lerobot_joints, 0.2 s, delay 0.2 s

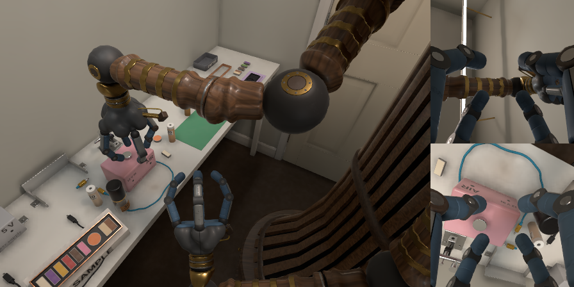R joints -65 68 92 87 111 87 112, 689 -6 962, -1 0 -100, 70 71 -1, 63, tips 0 -41 179, 41 0 179, 0 41 179, -41 0 179. L joints -28 -12 33 83 132 -95 -105, 471 105 1009, 16 -80 58, 9 -58 -81, 63, tips 0 41 179, 41 0 179, 0 -41 179, -42 0 178. Torso joints 471. Base. Camera 395 495 1548, 6 -69 -72, -99 -12 3
{"right_j1.pos": -64.9, "right_j2.pos": 68.4, "right_j3.pos": 91.9, "right_j4.pos": 87.0, "right_j5.pos": 111.5, "right_j6.pos": 87.4, "right_j7.pos": 111.6, "right_grip.pos": 32, "right_thumb_x.pos": 0.0, "right_thumb_y.pos": -41.3, "right_thumb_z.pos": 178.8, "right_index_x.pos": 40.9, "right_index_y.pos": 0.0, "right_index_z.pos": 179.0, "right_middle_x.pos": 0.0, "right_middle_y.pos": 41.0, "right_middle_z.pos": 179.0, "right_ring_x.pos": -41.0, "right_ring_y.pos": 0.0, "right_ring_z.pos": 179.0, "left_j1.pos": -28.4, "left_j2.pos": -11.8, "left_j3.pos": 32.5, "left_j4.pos": 83.5, "left_j5.pos": 132.2, "left_j6.pos": -94.7, "left_j7.pos": -105.2, "left_grip.pos": 32, "left_thumb_x.pos": 0.0, "left_thumb_y.pos": 41.2, "left_thumb_z.pos": 178.6, "left_index_x.pos": 41.3, "left_index_y.pos": 0.0, "left_index_z.pos": 178.6, "left_middle_x.pos": 0.0, "left_middle_y.pos": -41.3, "left_middle_z.pos": 178.6, "left_ring_x.pos": -41.8, "left_ring_y.pos": 0.0, "left_ring_z.pos": 178.5, "t1.pos": 470.6, "forward.pos": 0.0, "left.pos": 0.0, "turn_left.pos": 0.0}

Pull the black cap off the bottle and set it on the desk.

{"right_j1.pos": -63.3, "right_j2.pos": 68.8, "right_j3.pos": 89.4, "right_j4.pos": 75.5, "right_j5.pos": 111.1, "right_j6.pos": 85.2, "right_j7.pos": 114.1, "right_grip.pos": 32, "right_thumb_x.pos": 0.0, "right_thumb_y.pos": -41.6, "right_thumb_z.pos": 178.9, "right_index_x.pos": 41.3, "right_index_y.pos": 0.0, "right_index_z.pos": 178.4, "right_middle_x.pos": 0.0, "right_middle_y.pos": 41.4, "right_middle_z.pos": 178.4, "right_ring_x.pos": -41.4, "right_ring_y.pos": 0.0, "right_ring_z.pos": 178.4, "left_j1.pos": -28.5, "left_j2.pos": -11.8, "left_j3.pos": 32.6, "left_j4.pos": 83.6, "left_j5.pos": 132.1, "left_j6.pos": -94.7, "left_j7.pos": -105.0, "left_grip.pos": 32, "left_thumb_x.pos": 0.0, "left_thumb_y.pos": 41.3, "left_thumb_z.pos": 178.6, "left_index_x.pos": 42.1, "left_index_y.pos": 0.0, "left_index_z.pos": 178.6, "left_middle_x.pos": 0.0, "left_middle_y.pos": -42.2, "left_middle_z.pos": 178.6, "left_ring_x.pos": -42.1, "left_ring_y.pos": 0.0, "left_ring_z.pos": 178.6, "t1.pos": 470.2, "forward.pos": 0.0, "left.pos": 0.2, "turn_left.pos": 0.0}
